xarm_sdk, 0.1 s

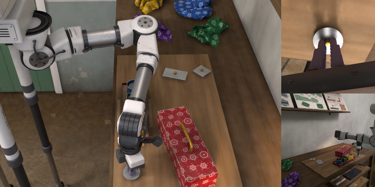R 541 -264 34, 0 0 -100, 37 -93 -1, 10. Base. Camera 553 -949 1037, 2 72 -69, 100 -2 0
arm.set_servo_cartesian([540.5, -263.9, 34.4, -179.7, 0.0, 22.0])
arm.set_gripper_position(75)
base.move(0.0, 0.0, 0.0)

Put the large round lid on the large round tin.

arm.set_servo_cartesian([540.6, -261.9, 48.4, -179.7, 0.0, 21.9])
arm.set_gripper_position(0)
base.move(-0.1, 0.1, 0.0)
